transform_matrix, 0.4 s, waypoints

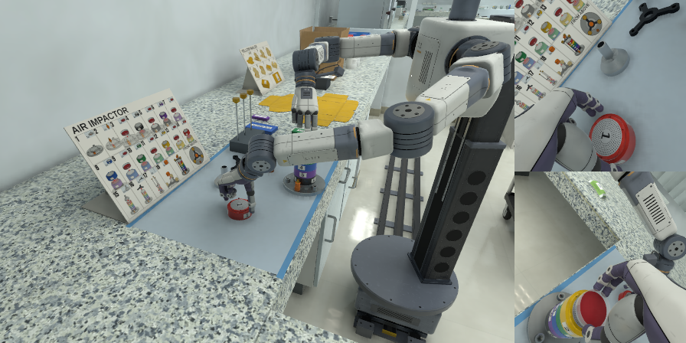R 497 180 186, 0 0 -100, 0 100 0, 48, tips 15 14 124, 24 77 125, 7 77 125, -10 43 56, -22 42 51. L 696 345 39, -1 0 -100, -76 65 0, 82, tips 15 2 124, 24 -94 126, 6 -95 125, -10 -40 66, -21 -39 60. Base. Camera 594 1094 567, 6 -87 -49, -100 -6 0
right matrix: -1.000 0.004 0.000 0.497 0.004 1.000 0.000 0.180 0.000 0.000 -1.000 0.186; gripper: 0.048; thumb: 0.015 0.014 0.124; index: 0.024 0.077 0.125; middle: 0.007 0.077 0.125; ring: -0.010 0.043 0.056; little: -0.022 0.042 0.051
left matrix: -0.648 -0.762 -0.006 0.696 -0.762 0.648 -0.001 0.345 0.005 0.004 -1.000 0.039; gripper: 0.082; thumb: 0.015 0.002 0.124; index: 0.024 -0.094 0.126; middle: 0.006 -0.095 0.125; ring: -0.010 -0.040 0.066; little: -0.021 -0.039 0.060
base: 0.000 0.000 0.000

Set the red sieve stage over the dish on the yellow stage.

right matrix: -1.000 0.003 0.000 0.496 0.003 1.000 0.000 0.179 0.000 0.000 -1.000 0.173; gripper: 0.033; thumb: 0.016 0.032 0.121; index: 0.023 0.069 0.124; middle: 0.006 0.066 0.123; little: -0.021 0.041 0.052
left matrix: -0.648 -0.762 -0.004 0.696 -0.762 0.648 -0.001 0.343 0.004 0.003 -1.000 0.024; gripper: 0.081; index: 0.023 -0.094 0.126; middle: 0.006 -0.096 0.125; ring: -0.010 -0.040 0.065
